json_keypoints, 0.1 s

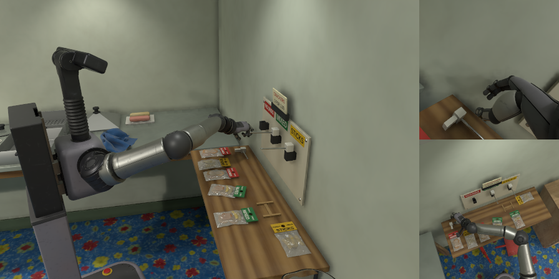R 694 -97 97, 41 30 -86, 91 -22 36, 27, tips 13 20 104, 20 59 106, 5 59 106, -9 34 55. Base. Camera -91 -1182 688, 45 79 -41, 86 -50 -2
{"arm": {"points": [645.3, -133.1, 200.2, 672.9, -92.3, 88.3, 715.6, -102.5, 105.0], "thumb": [12.5, 19.6, 104.4], "index": [19.6, 59.2, 105.6], "middle": [5.0, 59.2, 105.6], "ring": [-8.7, 33.8, 55.1]}, "base": [0.0, 0.0, 0.000]}

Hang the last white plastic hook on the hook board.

{"arm": {"points": [667.4, -134.1, 162.7, 679.4, -89.0, 49.6, 724.3, -98.5, 60.4], "thumb": [12.2, 19.3, 104.8], "index": [19.6, 59.1, 105.6], "middle": [5.0, 59.1, 105.6], "ring": [-8.7, 33.8, 54.9]}}
